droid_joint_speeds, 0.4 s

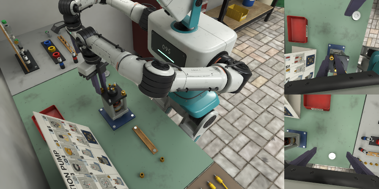R joints 118 75 -102 114 -77 101 -142, 378 -361 192, 0 0 -100, 4 -100 0, 128. L joints 110 -9 -95 73 111 -89 9, 403 -119 186, 0 0 -100, -95 -32 0, 23. Torso joints 340. Base. Camera 574 458 815, -36 -54 -76, -82 57 -1

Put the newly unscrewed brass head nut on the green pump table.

[0.00, 0.00, 0.00, 0.00, 0.00, 0.00, 0.00, 0.00, -0.12, 0.01, 0.14, 0.01, -0.16, -0.10, -2.13, 0.82, 0.001, 0.000, 0.000, 0.000]
